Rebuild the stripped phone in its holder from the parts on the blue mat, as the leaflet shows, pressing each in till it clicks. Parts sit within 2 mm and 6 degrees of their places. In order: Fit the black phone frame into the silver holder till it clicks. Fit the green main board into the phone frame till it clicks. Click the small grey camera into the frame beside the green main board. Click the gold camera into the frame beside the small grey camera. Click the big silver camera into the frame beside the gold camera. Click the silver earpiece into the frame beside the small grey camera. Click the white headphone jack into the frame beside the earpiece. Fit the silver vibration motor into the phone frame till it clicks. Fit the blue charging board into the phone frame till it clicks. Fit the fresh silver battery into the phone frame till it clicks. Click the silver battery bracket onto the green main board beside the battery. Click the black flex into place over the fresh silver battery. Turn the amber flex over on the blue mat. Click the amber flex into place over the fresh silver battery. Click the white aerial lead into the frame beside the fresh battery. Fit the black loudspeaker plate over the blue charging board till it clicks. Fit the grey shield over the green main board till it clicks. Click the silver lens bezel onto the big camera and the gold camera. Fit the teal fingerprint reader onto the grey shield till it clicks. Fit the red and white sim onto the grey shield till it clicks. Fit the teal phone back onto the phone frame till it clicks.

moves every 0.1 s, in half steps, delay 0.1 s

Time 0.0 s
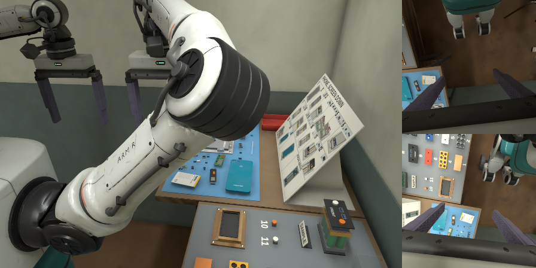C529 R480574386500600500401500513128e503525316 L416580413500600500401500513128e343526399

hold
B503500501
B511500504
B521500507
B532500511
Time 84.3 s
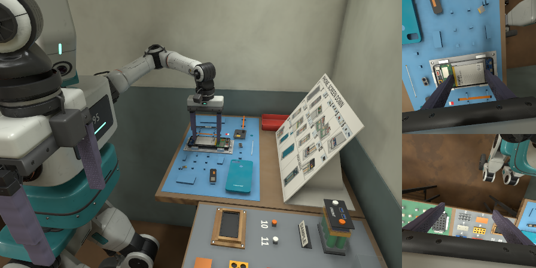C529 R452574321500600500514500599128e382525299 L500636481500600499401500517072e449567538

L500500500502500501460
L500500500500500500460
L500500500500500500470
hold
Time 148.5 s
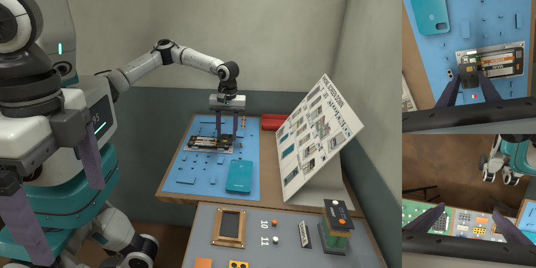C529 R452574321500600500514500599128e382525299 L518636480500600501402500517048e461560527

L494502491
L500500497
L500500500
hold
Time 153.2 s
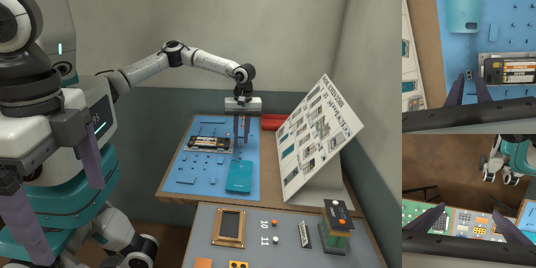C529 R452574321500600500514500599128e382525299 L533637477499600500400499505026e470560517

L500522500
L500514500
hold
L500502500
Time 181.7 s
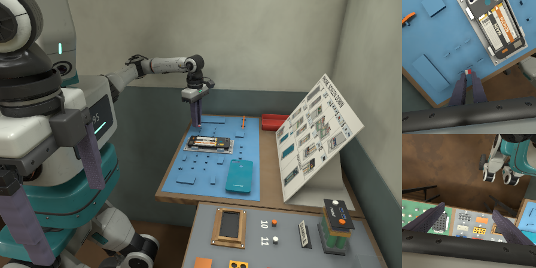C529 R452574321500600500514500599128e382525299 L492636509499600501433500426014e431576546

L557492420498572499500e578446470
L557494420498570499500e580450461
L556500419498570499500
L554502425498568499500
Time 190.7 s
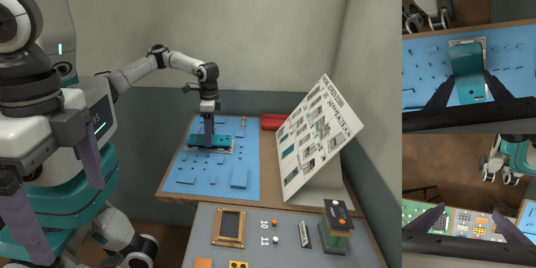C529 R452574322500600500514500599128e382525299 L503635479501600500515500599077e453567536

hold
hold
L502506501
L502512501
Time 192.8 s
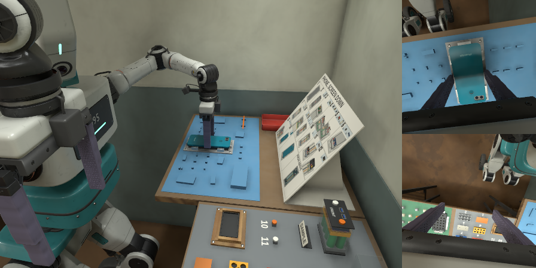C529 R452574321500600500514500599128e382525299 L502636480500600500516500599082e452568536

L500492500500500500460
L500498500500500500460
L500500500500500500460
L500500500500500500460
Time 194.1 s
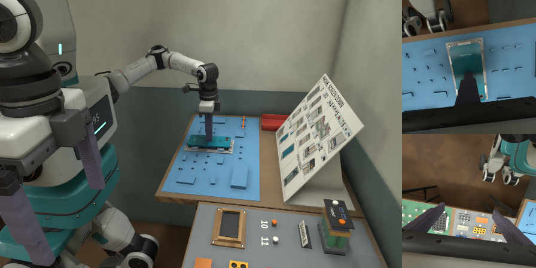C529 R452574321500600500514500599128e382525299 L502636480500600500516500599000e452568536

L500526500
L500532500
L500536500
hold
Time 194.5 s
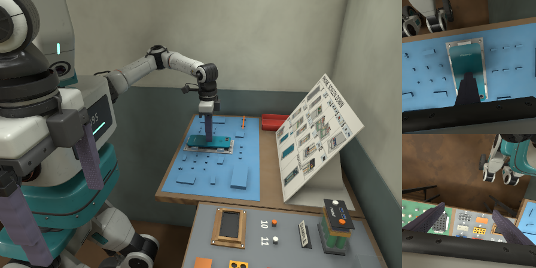C529 R451574321500600500514500599128e382525299 L502636480501600500516499599000e452568536

hold
L500510500
L500486500499500502540
L496464499499500502540
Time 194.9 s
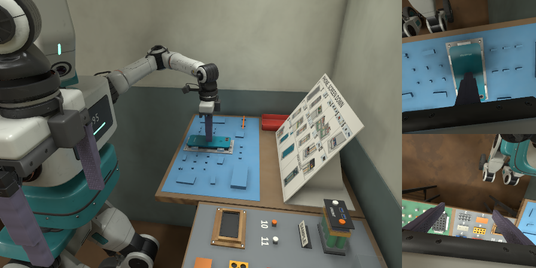C529 R452574321500600500514500599128e382525299 L502636480500600501517499599000e453568536

L490444500498500499540
L483426503498500499540e485476504
L478410504500500500540
L476408502502500501540
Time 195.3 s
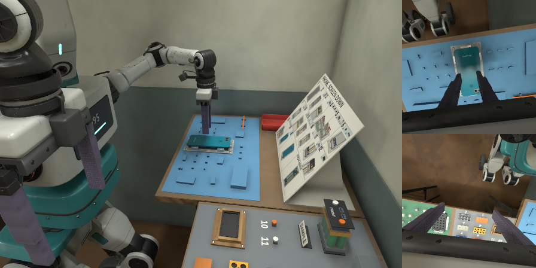C529 R452574322500600500514500599128e382525299 L500622480500600500517500599051e451565536

L478418504502500501539
L483440503
L489462502
L496482502
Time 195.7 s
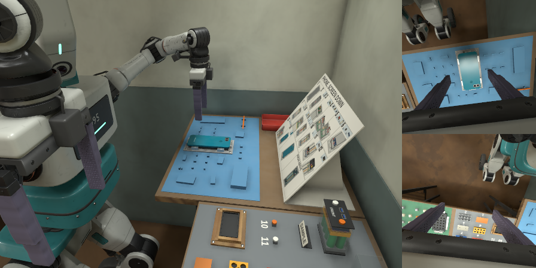C529 R452574321500600500514500599128e382525299 L495606481500600500517500599100e449561536

L500496500
hold
hold
hold
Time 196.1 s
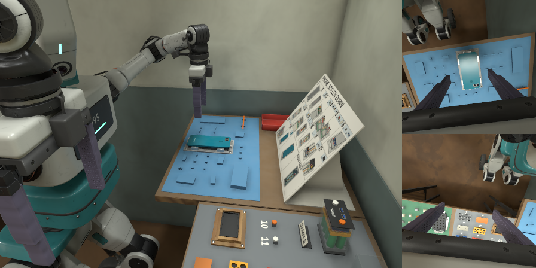C529 R452574321500600500514500599128e382525299 L495605481500600500517500599100e449560536

hold
hold
hold
hold
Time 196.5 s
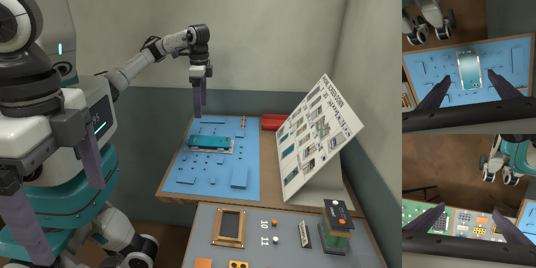C529 R452574321500600500514500599128e382525299 L495605481500600500517500599100e449560536

hold
hold
hold
hold
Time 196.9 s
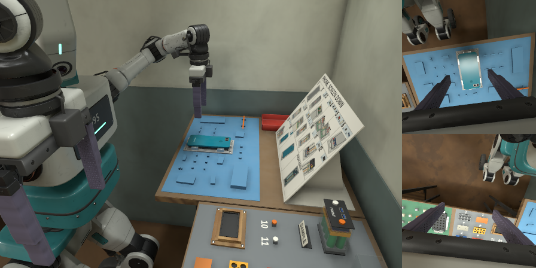C529 R452574321500600500514500599128e382525299 L495605481500600500517500599100e449560536

done
